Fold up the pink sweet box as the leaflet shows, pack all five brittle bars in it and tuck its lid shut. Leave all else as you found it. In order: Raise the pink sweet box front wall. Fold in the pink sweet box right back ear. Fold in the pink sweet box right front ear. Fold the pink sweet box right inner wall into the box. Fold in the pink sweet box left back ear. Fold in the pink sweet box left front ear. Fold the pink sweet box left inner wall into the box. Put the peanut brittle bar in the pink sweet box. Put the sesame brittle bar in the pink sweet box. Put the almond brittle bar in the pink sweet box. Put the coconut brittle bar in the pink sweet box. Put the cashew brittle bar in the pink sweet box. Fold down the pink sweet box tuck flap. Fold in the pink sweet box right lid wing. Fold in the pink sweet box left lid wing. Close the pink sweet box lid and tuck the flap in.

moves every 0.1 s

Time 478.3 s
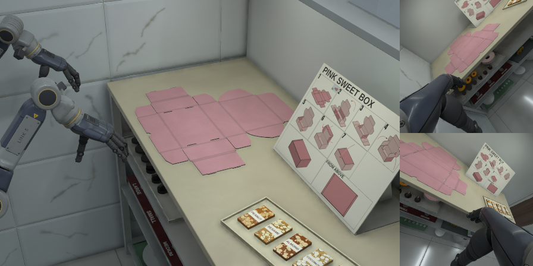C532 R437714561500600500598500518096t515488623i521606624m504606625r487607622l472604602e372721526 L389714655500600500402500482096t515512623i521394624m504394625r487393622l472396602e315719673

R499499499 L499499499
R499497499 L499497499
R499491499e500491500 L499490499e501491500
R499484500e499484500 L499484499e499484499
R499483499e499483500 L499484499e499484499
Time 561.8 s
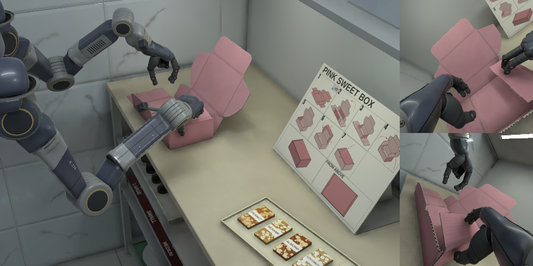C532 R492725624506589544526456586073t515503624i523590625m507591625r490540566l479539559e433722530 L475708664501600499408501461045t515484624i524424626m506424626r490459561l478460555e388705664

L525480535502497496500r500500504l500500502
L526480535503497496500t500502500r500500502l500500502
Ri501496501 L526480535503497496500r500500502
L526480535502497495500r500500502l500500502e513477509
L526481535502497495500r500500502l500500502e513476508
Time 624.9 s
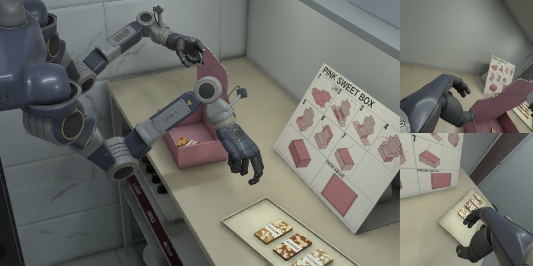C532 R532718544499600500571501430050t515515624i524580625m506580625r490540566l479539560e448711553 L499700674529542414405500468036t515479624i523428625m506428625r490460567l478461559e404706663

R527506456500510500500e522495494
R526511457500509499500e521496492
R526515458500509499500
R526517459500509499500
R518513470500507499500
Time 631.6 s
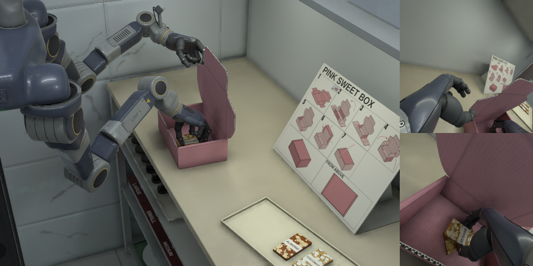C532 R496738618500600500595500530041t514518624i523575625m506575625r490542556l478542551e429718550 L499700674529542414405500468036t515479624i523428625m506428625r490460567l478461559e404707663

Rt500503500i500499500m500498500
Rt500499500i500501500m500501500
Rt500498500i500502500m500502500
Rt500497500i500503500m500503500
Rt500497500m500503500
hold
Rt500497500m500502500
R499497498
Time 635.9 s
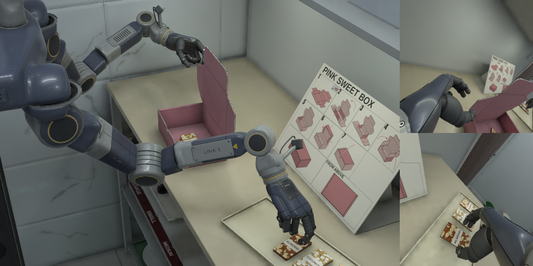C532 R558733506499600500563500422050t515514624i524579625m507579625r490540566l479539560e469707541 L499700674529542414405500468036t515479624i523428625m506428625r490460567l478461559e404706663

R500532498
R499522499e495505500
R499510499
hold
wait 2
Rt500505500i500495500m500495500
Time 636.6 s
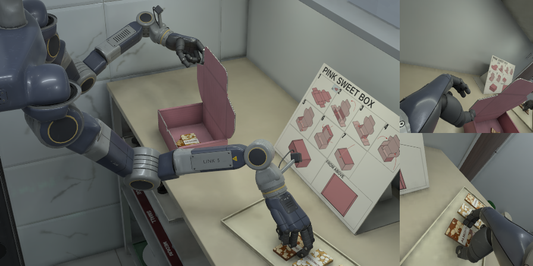C532 R558740506500600500563500422050t515514624i523579625m506579625r490540566l479539560e467710540 L499700674529542414405500468036t515479624i523428625m506428625r490460567l478461559e404707663

hold
Ri500495500m500495500
Rt500504500i500495500m500495500
Rt500499500i500495500m500501500
Rt500503500i500499500m500499500r500500499
Rt501508499i500498499m500497499r500500498l500500498
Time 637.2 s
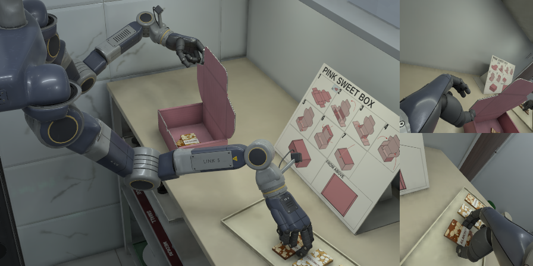C532 R559740506500600500563500422044t515516624i524575625m507575625r490540566l479539560e467710540 L499700674529542414405500468036t515479624i523428625m506428625r490460567l478461559e404707663

Rt501514498i500496499m500495499r500500497
Rt501512498r500500497l501500497
Rt501512499i499494500m499494499r500500497
Rr500500497l501500498
Rt501512498i499494499r500500497l500500498
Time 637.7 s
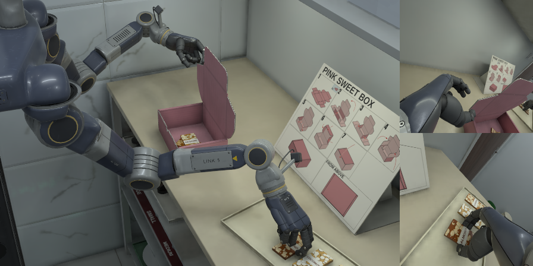C532 R559740506500600500563500422041t515517624i523574626m506574625r490540561l479540555e467710540 L499700674529542414405500468036t515479624i523428625m506428625r490460567l478461559e404707663

hold
R499494499r500501497l500500498
R499481499
R496470504500497500500r500501497l500501498
R490466514500493500500
R484466525500488500500
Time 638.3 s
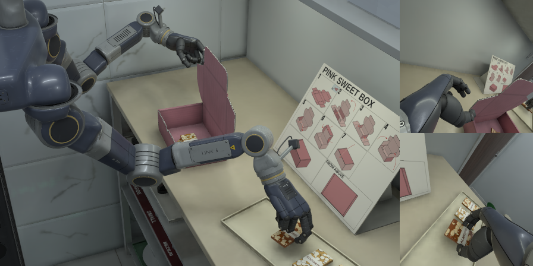C532 R557730509500600500567500426041t515518624i523574625m506574625r490541557l478540552e467708543 L499700674529542414405500468036t515479624i523428625m506428625r490460567l478461559e404707663

R481466533500485500500r500501499l500501499
R477474536500483500500
R473487539501482501500
R471496540501481501500r499502499
R471497541500481500500
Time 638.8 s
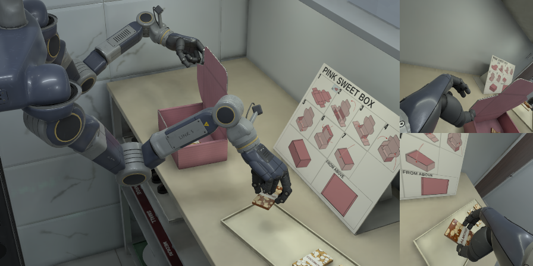C532 R544719530500600500587500451041t515518624i523574625m506574625r490542556l478541551e457712547 L499700674529542414405500468036t515479624i523428625m506428625r490460567l478461559e404707663

R471497541500482500500e475509504
R471498541501482501500e477507504
R470498540501481501500
R471497540500481501500
R471497540500482501500
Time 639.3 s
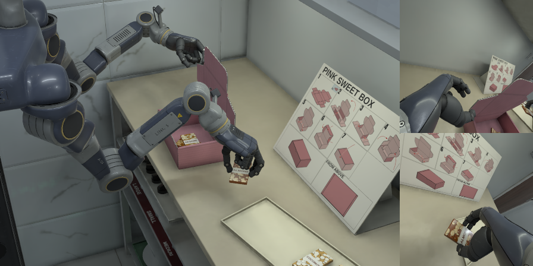C532 R528717553500600500599500484041t515518624i523574625m506574625r490543556l478541551e444717548 L499700674529542414405500468036t515479624i523428625m506428625r490460567l478461559e404706663

R471497541500481500500
R470497541501481500500
R470497540501482501500
R471497540500482501500
R472498541500483500500e489499506
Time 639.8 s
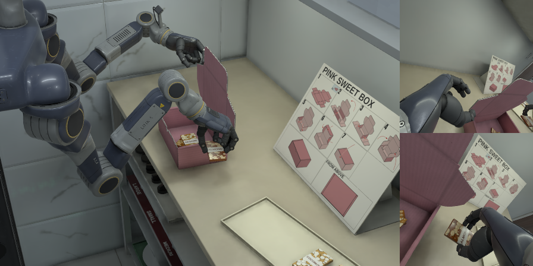C532 R512716576500600499598501519041t515518624i523574625m506574625r490543556l478541551e437719547 L499700674529542414405500468036t515479624i523428625m506428625r490460567l478461559e404706663

R475498544501487500500t500512498m501494498e489496509
R480499547
R483499549
R483499550
R484503547
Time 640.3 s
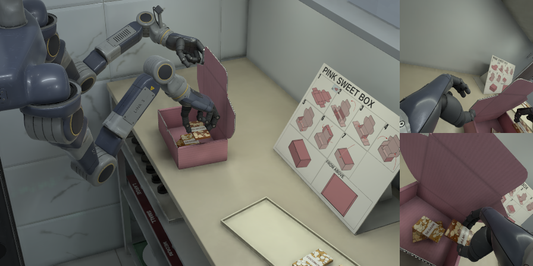C532 R501716603500600500595501530041t514518624i523574625m507574625r490543556l478541551e433715555 L499700674529542414405500468036t515479624i523428625m506428625r490460567l478461559e404706663

R485512543
R488525532
R493539517
R497542505
R499533499
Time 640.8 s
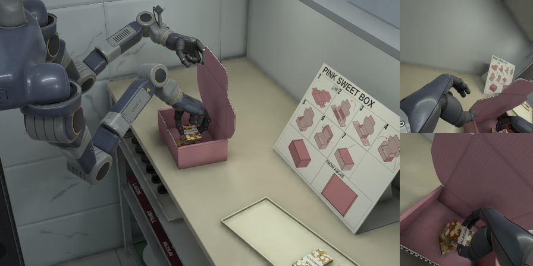C532 R496731618500600499595501530041t514518624i523574625m507574625r490543556l478541551e430716553 L499700674529542414405500468036t515479624i523428625m506428625r490460567l478461559e404706663

R500519498
R499508498
hold
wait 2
Rt501509499i500496499m499496499
Rt500503500i500499500m500499500
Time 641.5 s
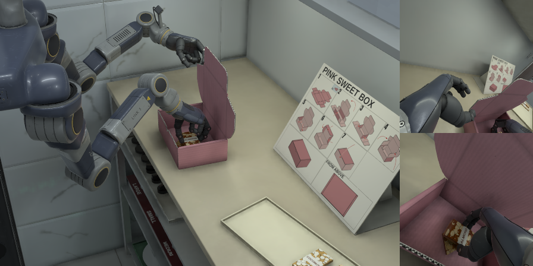C532 R496736618500600500595500530043t514516624i524575625m507575625r490543556l478541551e430718551 L499700674529542414405500468036t515479624i523428625m506428625r490460567l478461559e404706663

Rt500499500i500501500m500501500
Rt500498500i500502500m500502500
Rt500497500i500503500m500503500
Rt500497500i500503500m500503500
R500499499t500498500i500503500m500503500r500499501l500499501
Rr500499502l500499504
R500497499t501500500r500498506l500499503
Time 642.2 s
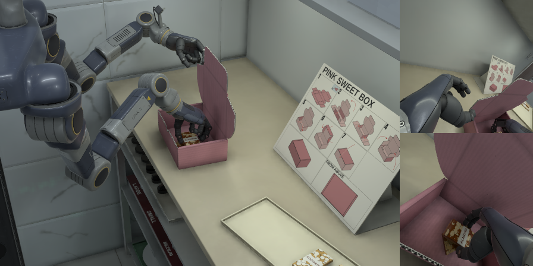C532 R496736618500600500595500530051t514513624i524579625m507579625r490542557l478541553e430718551 L499700674529542414405500468036t515479624i523428625m506428625r490460567l478461559e404706663

R499484499r500499504l501498503e499495509
R500469498r500499506l501498503e500490515
R501459493r500499505l501499503
R504457484r500499503
R509468469r500500502l501500502
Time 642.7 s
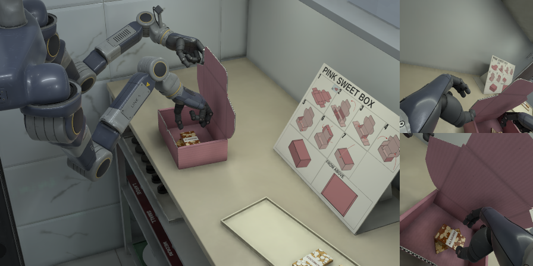C532 R497720615500600500595500530051t515513624i524579625m507580625r490540565l478539558e431713557 L499700674529542414405500468036t515479624i523428625m506428625r490460567l478461559e404706663

R514482456
R516493449
R516498447l500501501
R517500448499502500500
R520500449499504500500
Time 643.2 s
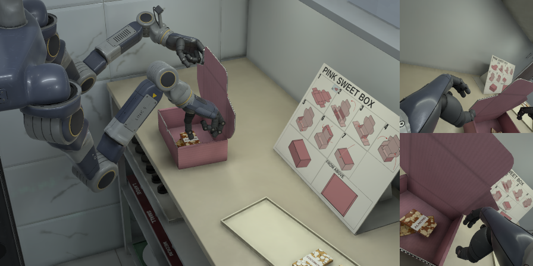C532 R506716588500600500596500529051t515513624i524579625m507580625r490540566l479539560e435718549 L499700674529542414405500468036t515479624i523428625m506428625r490460567l478461559e404706663

R524500451500510500500e508502495
R528501453500516500500
R529501454500518500500
R530501454500518500500
R530501454500518500500
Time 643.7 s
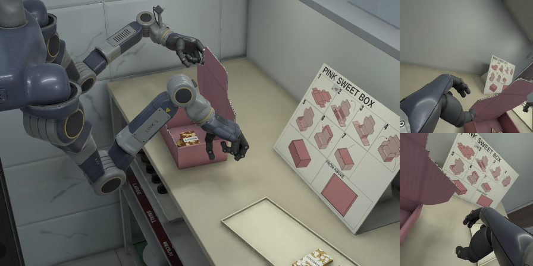C532 R521716563499600500600501503051t515513624i524579625m507580625r490540566l479539560e441718548 L499700674529542414405500468036t515479624i523428625m506428625r490460567l478461559e404706663

R530501454500518500500
R530501454499519499500
R530501454499519499500
R530501454500518499500e523489502
R530501454500518500500e525487502
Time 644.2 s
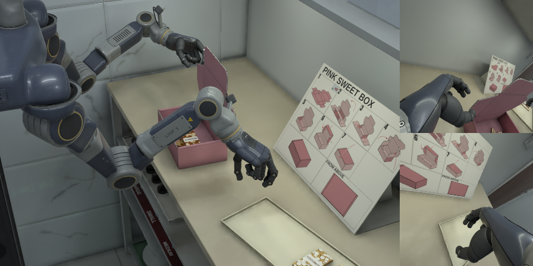C532 R538717538499600500595501468051t515513624i524579625m507580625r490540566l479539560e453714548 L499700674529542414405500468036t515479624i523428625m506428625r490460567l478461559e404707663

R529501454500518500500e527486498
R529501454500518499500e528486495
R530501454499518499500
R530502454499518499500
R529506455500518499500
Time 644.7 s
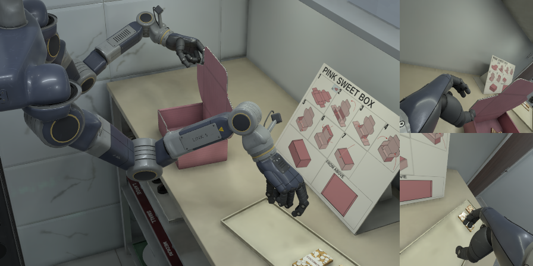C532 R555718513499600500578501438051t515513624i524579625m507580625r490540566l479539560e468705545 L499700674529542414405500468036t515479624i523428625m506428625r490460567l478461559e404707663

R529512456500518499500
R529516457500518499500
R526517460499516499500
R515510475499509499500
R504503492500503499500
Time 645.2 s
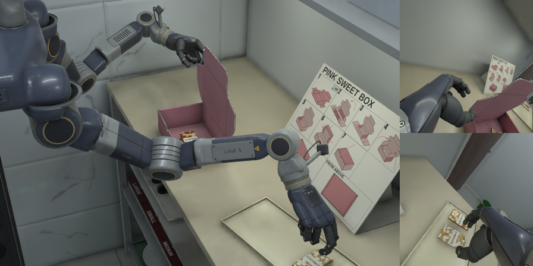C532 R569725492499600500558501418051t515513624i524579625m507580625r490540566l479539560e481698535 L499700674529542414405500468036t515479624i523428625m506428625r490460567l478461559e404707663

hold
hold
hold
R500500499
R500510499
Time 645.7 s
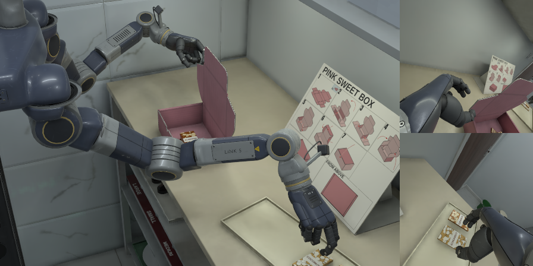C532 R569725493500600500557500418051t515513624i524579625m507580625r490540566l479539560e481698535 L499700674529542414405500468036t515479624i523428625m506428625r490460567l478461559e404707663

R499526498
R499535498499500500500
R499532499
R499521500
R499509500
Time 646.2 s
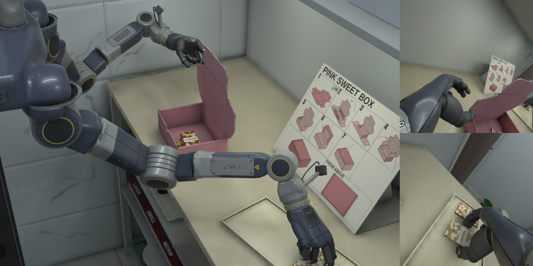C532 R569740492500600499557500418051t515513624i524579625m507580625r490540566l479539560e478703533 L499700674529542414405500468036t515479624i523428625m506428625r490460567l478461559e404707663

hold
hold
R499501499
Rt500505500i500495500m500495500
hold
Ri500495500m500495500
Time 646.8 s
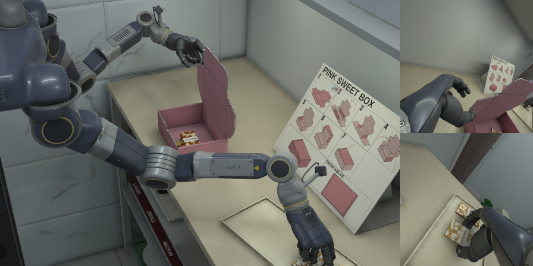C532 R569740493500600500557500418045t515515624i524575625m507575625r490540566l479539560e478703533 L499700674529542414405500468036t515479624i523428625m506428625r490460567l478461559e404706663

Rt500505500i500495500m500495500
Rt501500500m500495500
Rt500504500i500499500m500499500
Rt501509499i500499500m499498499r500500498l500500498
Rt501514498i499497499m499497498r500500497l501500497
Rr500500497
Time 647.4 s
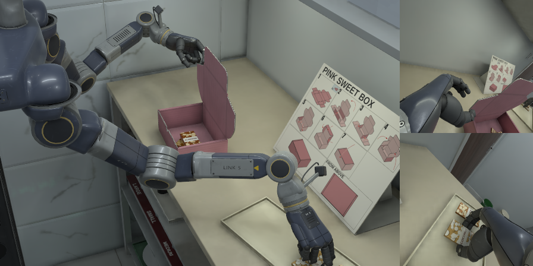C532 R569740493500600500557500418042t515517624i524574625m506574625r490540564l479539557e478703533 L499700674529542414405500468036t515479624i523428625m506428625r490460567l478461559e404706663

Rt501513498i499494499m500494499r500500497l501501497
Rr500500497
Rr500500497l500500498
Rt500512498r500500497l500500498
R499494499e503495503
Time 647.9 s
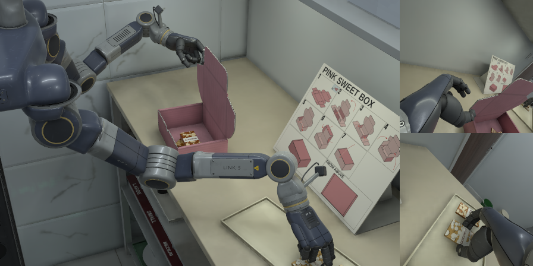C532 R569740492500600500557500418041t515517624i523574625m506573625r490540559l479540554e478703533 L499700674529542414405500468036t515479624i523428625m506428625r490460567l478461559e404706663

R499481499r500501497l500501498e506491505
R496470505500497500500
R490466515500493500500
R484466525500489500500r500501499l500501498
R480467531500486500500
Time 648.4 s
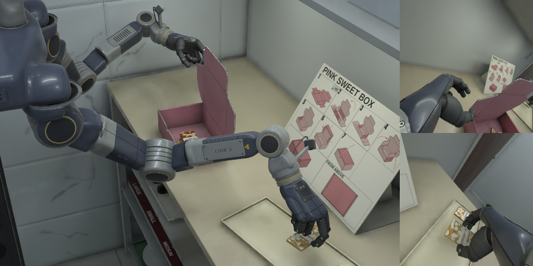C532 R564724501500600499567499426041t515517624i523574625m506574625r490541557l478542551e476702538 L499700674529542414405500468036t515479624i523428625m506428625r490460567l478461559e404706663

R477474536500484501500
R473486540500483501500r500501499
R470495542501483501500
R469498543501483500500e471515512
R469498543500482500500e471514510
